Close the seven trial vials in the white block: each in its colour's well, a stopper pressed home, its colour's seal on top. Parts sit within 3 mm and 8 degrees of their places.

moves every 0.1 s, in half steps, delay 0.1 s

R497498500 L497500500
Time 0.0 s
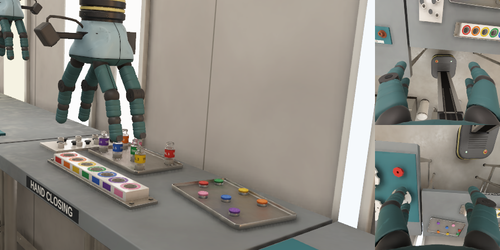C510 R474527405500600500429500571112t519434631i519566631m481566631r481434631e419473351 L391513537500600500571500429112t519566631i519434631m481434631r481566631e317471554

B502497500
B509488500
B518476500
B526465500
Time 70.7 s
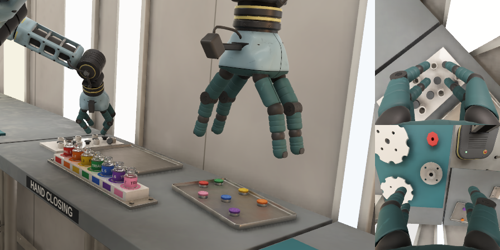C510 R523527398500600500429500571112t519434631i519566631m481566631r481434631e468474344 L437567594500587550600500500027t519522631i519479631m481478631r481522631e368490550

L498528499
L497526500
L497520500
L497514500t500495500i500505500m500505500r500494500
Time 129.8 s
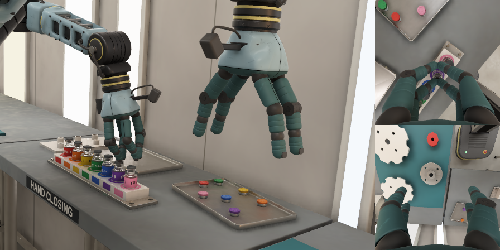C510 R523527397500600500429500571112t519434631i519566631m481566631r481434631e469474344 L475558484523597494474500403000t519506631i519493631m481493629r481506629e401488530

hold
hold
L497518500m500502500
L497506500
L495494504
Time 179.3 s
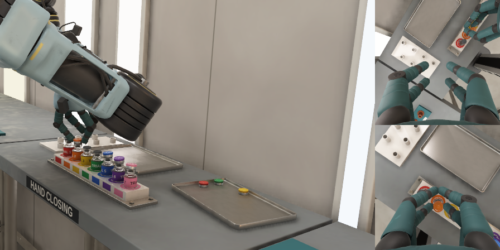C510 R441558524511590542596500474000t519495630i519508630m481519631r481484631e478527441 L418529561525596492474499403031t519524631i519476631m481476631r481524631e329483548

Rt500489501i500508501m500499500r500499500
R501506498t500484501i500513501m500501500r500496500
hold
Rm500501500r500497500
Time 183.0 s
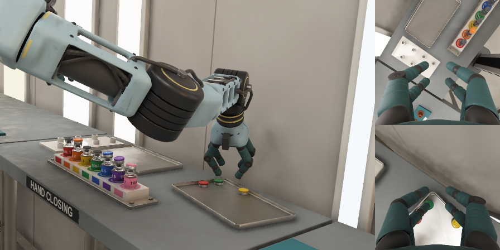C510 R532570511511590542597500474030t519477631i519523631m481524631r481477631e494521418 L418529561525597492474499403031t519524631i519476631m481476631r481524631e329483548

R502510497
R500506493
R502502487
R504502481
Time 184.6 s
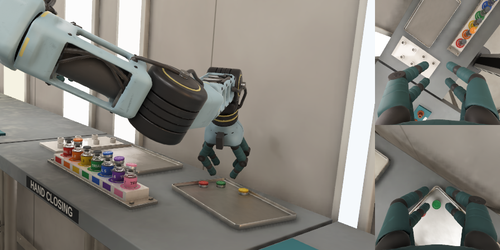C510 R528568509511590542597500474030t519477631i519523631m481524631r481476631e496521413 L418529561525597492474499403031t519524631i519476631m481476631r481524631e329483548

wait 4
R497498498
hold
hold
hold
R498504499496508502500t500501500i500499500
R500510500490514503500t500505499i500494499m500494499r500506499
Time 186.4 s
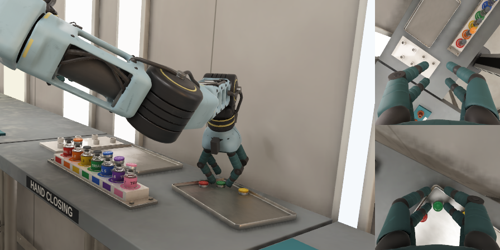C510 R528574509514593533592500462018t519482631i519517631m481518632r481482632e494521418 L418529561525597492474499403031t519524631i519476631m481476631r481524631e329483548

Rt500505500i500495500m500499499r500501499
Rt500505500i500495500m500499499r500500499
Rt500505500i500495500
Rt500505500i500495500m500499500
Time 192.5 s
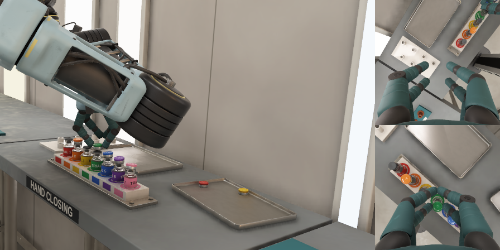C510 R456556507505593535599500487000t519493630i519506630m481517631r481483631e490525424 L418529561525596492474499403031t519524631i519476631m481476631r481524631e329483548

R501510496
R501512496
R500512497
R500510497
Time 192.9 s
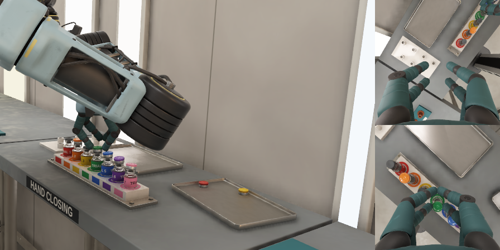C510 R456558507505593536599500487000t519493630i519506630m481517631r481483631e490526423 L418529561525596492474499403031t519524631i519476631m481476631r481524631e329483548

R500510497i500498499
R500510497t500498500i500501499m500497499r500503499
Rt500492501i500508501m500501500r500499500
Rt500488501i500513501m500502500r500498500
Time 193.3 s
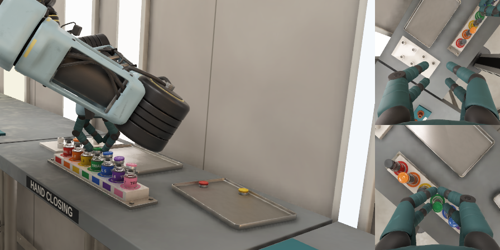C510 R456559507505593535599500487001t519491630i519508630m481518631r481482631e490526423 L418529561525596492474499403031t519524631i519476631m481476631r481524631e329483548

Rt500489501m500502501r500498500
Rr500498500
Rr500499500
hold
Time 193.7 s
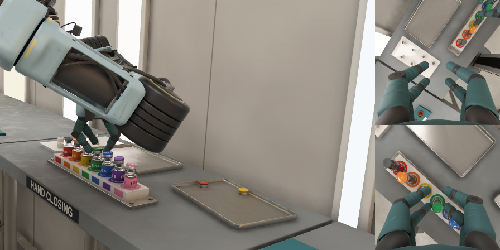C510 R456559507505593535599500487024t519480631i519520631m481520631r481480631e490527423 L418529561525596492474499403031t519524631i519476631m481476631r481524631e329483548

hold
R500480497
R505462496500502500500t500497500i500504500m500503500r500497500
R532450494500510500500
R563450492500520500500r500497500
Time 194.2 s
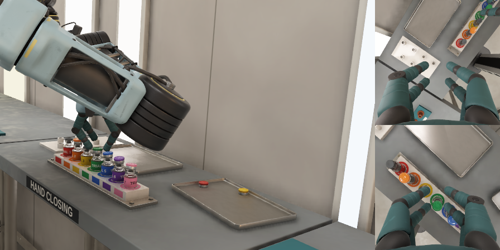C510 R457555507505593535599500486028t519478631i519522631m481522632r481478631e490525423 L418529561525596492474499403031t519524631i519476631m481476631r481524631e329483548

R600466487500530500500
R624484485500536500500e527476457
R638498483500542500500
R643506482500542500500
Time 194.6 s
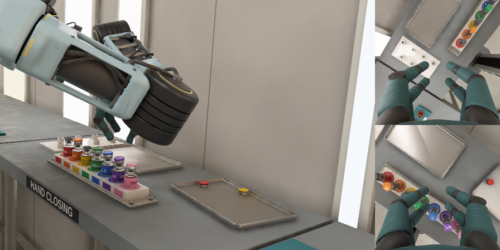C510 R474551505511594534595500468030t519477631i519523631m481523632r481476631e494522418 L418529561525596492474499403031t519524631i519476631m481476631r481524631e329483548

R644512480501544498500
R644516480501544498500
R644518480501544498500
R645520478501544498500
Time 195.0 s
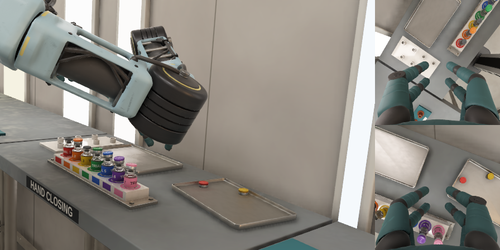C510 R498554503518594530585501447031t519477631i519524631m481523632r481476631e496520412 L418529561525596492474499403031t519524631i519476631m481476631r481524631e329483548

R644522480501544498500
R643526479500544497500
R642530480500544497500e503490510
R637536480500544497500e501490518
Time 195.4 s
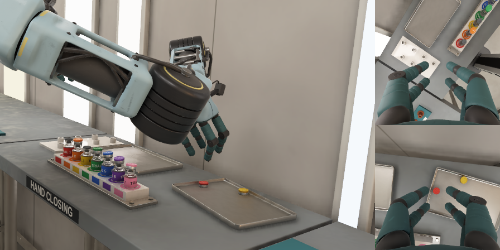C510 R521558500525594525569501428031t519477631i519524631m481523632r481476631e496519411 L418529561525597492474499403031t519524631i519476631m481476631r481524631e329483548

R626542481500540497500e498492523
R608548483501536498500
R572546486501526498500
R542540491501518498500
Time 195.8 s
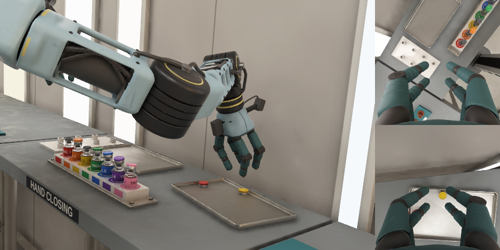C510 R539565497529594519553501415031t519477631i519524631m481523632r481476631e496519414 L418529561525597492474499403031t519524631i519476631m481476631r481524631e329483548

R515526496
hold
hold
hold
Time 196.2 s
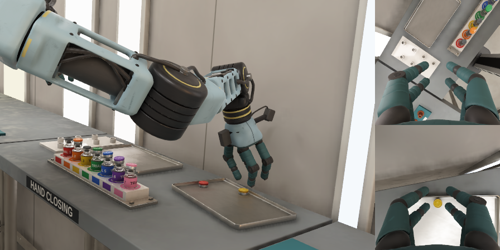C510 R541568497530594518550500413031t519477631i519524631m481523632r481476631e495520415 L418529561525597492474499403031t519524631i519476631m481476631r481524631e329483548

R500500497
hold
R500506497
R500516497
R501524498
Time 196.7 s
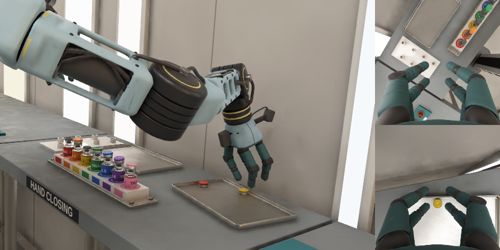C510 R541569497531593518550500413031t519477631i519524631m481523632r481476631e495520415 L418529561525597492474499403031t519524631i519476631m481476631r481524631e329483548

R500528497
R498524499
R498516499
R498510499t500506500i500495500m500494500r500505500
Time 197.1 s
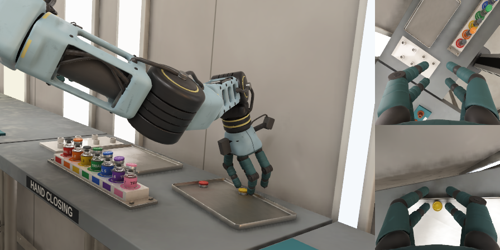C510 R542573497531593518550500413031t519477631i519524631m481523632r481476631e495521416 L418529561525597492474499403031t519524631i519476631m481476631r481524631e329483548

hold
Rt500506500i500495500m500494500r500505500
R498504499t500506500i500495500m500494500r500505500
Rt500506500i500495500m500494500r500505500
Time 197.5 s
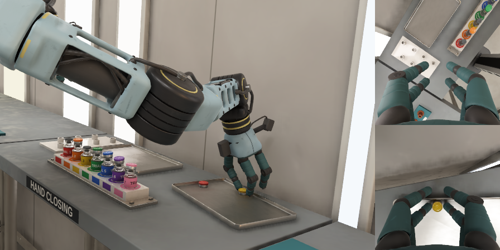C510 R542574496531593518550500413018t519484631i519518631m481519632r481482631e494521416 L418529560525596492474499403031t519524631i519476631m481476631r481524631e329483548

Rt500506500i500495500m500494500r500505500
Rt500506500i500495500m500498499r500499500
Rt500506500i500495500r500499500
Rt500506500i500495500
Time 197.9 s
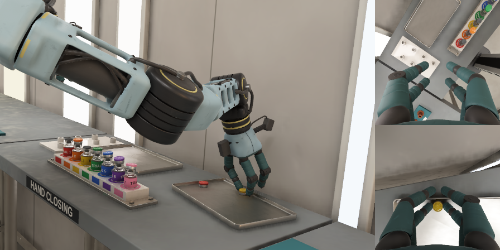C510 R542574496531593518550500413005t519491631i519512631m481519632r481482631e494521416 L418529561525596492474499403031t519524631i519476631m481476631r481524631e329483548

Ri500495500
Ri500495500m500499500
Ri500495500
R498502499t500504498i500496498m500495498r500505498
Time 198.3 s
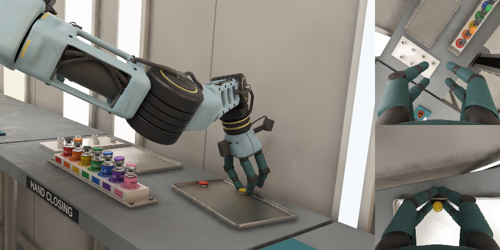C510 R542574497531593518550500413000t519494632i519508632m481519631r481482631e494521416 L418529561525597492474499403031t519524631i519476631m481476631r481524631e329483548

R498494499t500507497i500492496m500490497r500509497
R496484499t500504498i500496497m500494498r500506498
R480462503501494498500r500505499
R458444506501486498500
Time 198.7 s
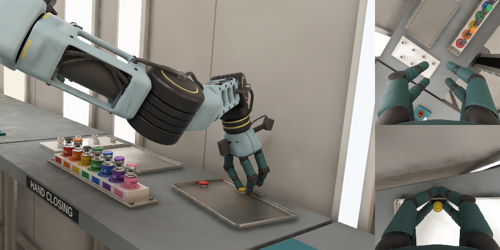C510 R541572497531593518551500414000t519496631i519508631m481518631r481483631e495521416 L418529561525597492474499403031t519524631i519476631m481476631r481524631e329483548

R422436514500476500500
R394440519500470500500e507492488
R372448525499466502500i500496498e503496492
R362456525499466502500e500500500
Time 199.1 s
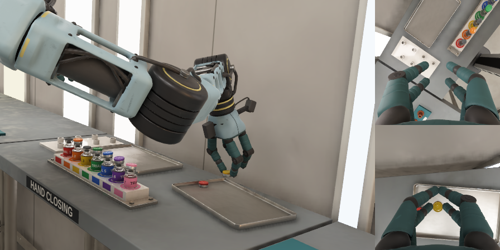C510 R527562500529593523562500422000t519496631i519509631m481518631r481483631e496520413 L418529561525597492474499403031t519524631i519476631m481476631r481524631e329483548

R355464527499466502500e496504512
R353470528499466502500t500502499e493506520
R353474528499466502500
R353476528500466500500
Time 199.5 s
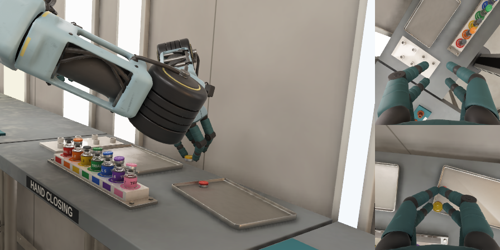C510 R504557505524593527575500434000t519496631i519509631m481518631r481483631e495521415 L418529561525597492474499403031t519524631i519476631m481476631r481524631e329483548

R353480528499464502500
R351484526499464502500
R354486526500466503500
R352488525502466501500e474506555
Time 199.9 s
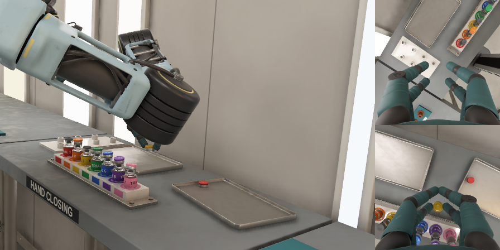C510 R481554510518593531587499450000t519496631i519509631m481518631r481483631e492523422 L418529561525597492474499403031t519524631i519476631m481476631r481524631e329483548

R354492526502466501500e470504560
R355496524500466500500
R370502521499470502500i500497499
R390506518499474502500
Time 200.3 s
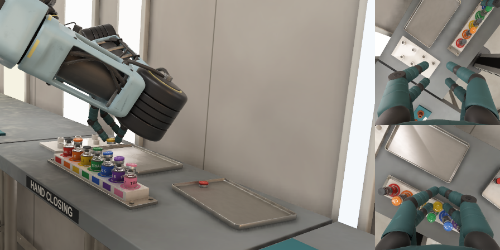C510 R458554514513593534594499466000t519496631i519509631m481518631r481483631e487524431 L418529561525597492474499403031t519524631i519476631m481476631r481524631e329483548

R427512511500482503500t500502499
R462514504
R486510499502496501500
R497506498
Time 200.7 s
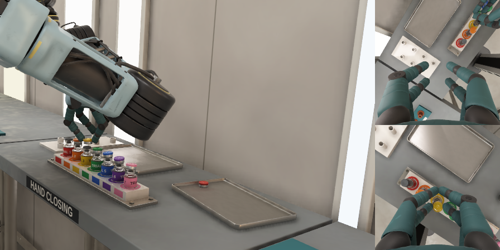C510 R449556516509593534597500474000t519496631i519509631m481518631r481483631e484525435 L418529561525596492474499403031t519524631i519476631m481476631r481524631e329483548

hold
R500500497
hold
hold
hold
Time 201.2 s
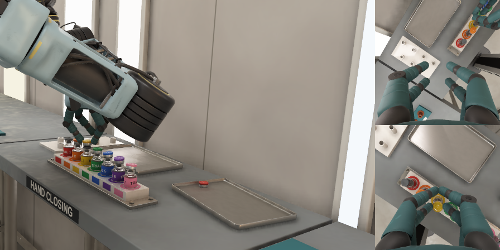C510 R449556516509593535597500474000t519496631i519509631m481518631r481483631e484525435 L418529561525596492474499403031t519524631i519476631m481476631r481524631e329483548

R500500497
R501502498
R500504500
R501508498
R500510497
R500512497
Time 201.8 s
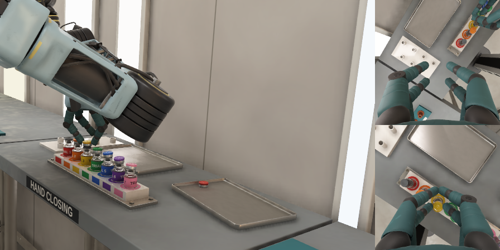C510 R449557516509593535597500474000t519496631i519509631m481518631r481483631e483526435 L418529561525596492474499403031t519524631i519476631m481476631r481524631e329483548

R500512497
R500510497t500501499
R500510497t500497500i500501499m500497499r500503499
Rt500489500i500508500m500499500r500499499
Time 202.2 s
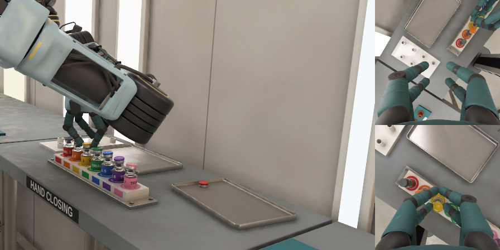C510 R449558516509593535597500474000t519495631i519509631m481518631r481483631e483527434 L418529561525596492474499403031t519524631i519476631m481476631r481524631e329483548

Rt500484500i500512500m500502500r500497500
Ri500511501r500497500
hold
Ri500503500
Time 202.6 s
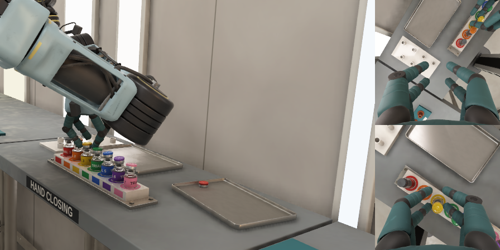C510 R449559516509593535597500474023t519480631i519519631m481520631r481481631e483527434 L418529561525597492474499403031t519524631i519476631m481476631r481524631e329483548

Ri500501500
Rt500501500i500499500
R502490497500498500500i500499500
R502474497500496500500
R519458494501490498500t500497500i500503500m500503500r500497500
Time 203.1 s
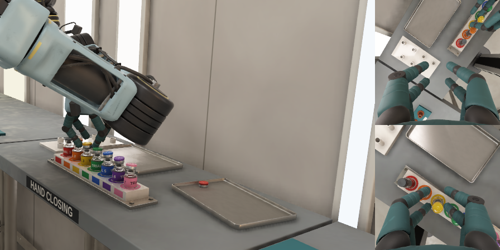C510 R449558516509593535597500475024t519480631i519520631m481520631r481480631e483526434 L418529561525596492474499403031t519524631i519476631m481476631r481524631e329483548

R549448491503480500500e534470478
R582452486503470500500m500503500r500497500
R610466482504464501500
R624482480504460501500
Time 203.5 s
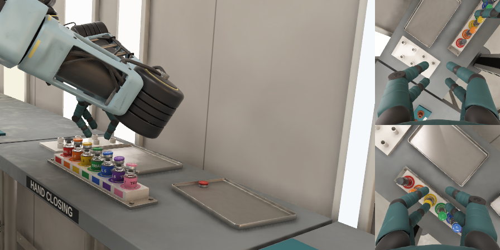C510 R459551515504593537599500488030t519477631i519523631m481523631r481477631e489522429 L418529561525596492474499403031t519524631i519476631m481476631r481524631e329483548

R631498478504460501500
R633508479504460501500
R631516478506460499500
R631524478506460499500
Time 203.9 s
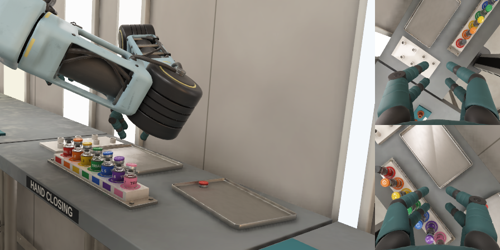C510 R479552512495592539599501510030t519477631i519523631m481523631r481477631e495520417 L418529561525596492474499403031t519524631i519476631m481476631r481524631e329483548

R631528478506460499500
R629536477506460499500
R627542477506458499500
R615550479504460501500
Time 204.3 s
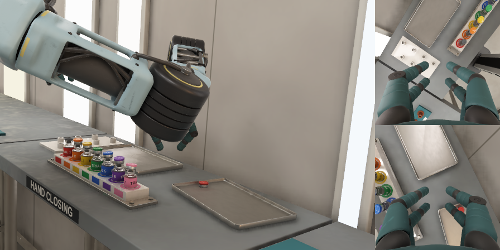C510 R500557509486591539595501532030t519477631i519523631m481523631r481476631e496519412 L418529561525596492474499403031t519524631i519476631m481476631r481524631e329483548

R600554482506464502500
R575554486504472501500
R544548491503480500500
R520534493
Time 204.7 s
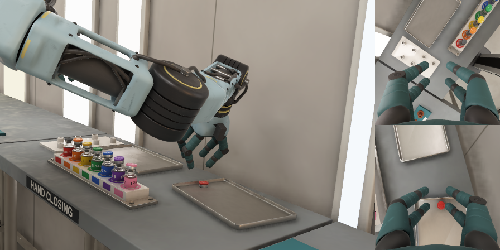C510 R514565506478590538588501548030t519477631i519523631m481523631r481476631e496520415 L418529561525597492474499403031t519524631i519476631m481476631r481524631e329483548

hold
hold
R500502497501500498500
hold
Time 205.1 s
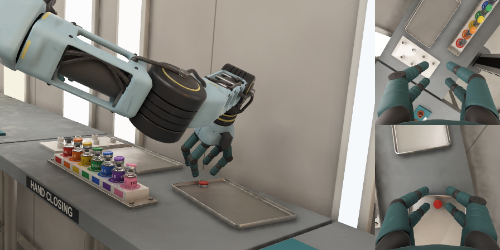C510 R515568506478590538587501550030t519477631i519523631m481523631r481476631e495520415 L418529561525596492474499403031t519524631i519476631m481476631r481524631e329483548

hold
R498508499
R497520500
R497526500
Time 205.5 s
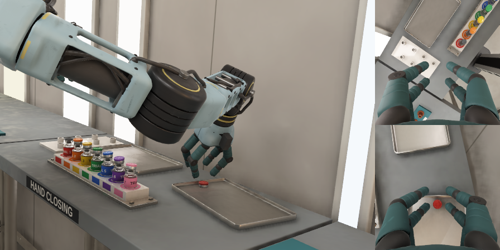C510 R515569506478590538587500550030t519477631i519523631m481523631r481476631e495521415 L418529561525597492474499403031t519524631i519476631m481476631r481524631e329483548

R498526499
R498520499
R498514499t500504500i500495500m500495500r500505500
R498508499
